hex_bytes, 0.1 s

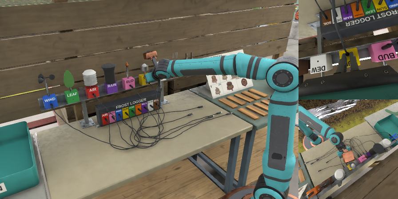R -23 538 1341, -40 58 71, -87 0 -49, 10. Camera 768, -2 44 90, 100 4 0

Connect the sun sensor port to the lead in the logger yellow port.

8047FE7F880380A7FEC95
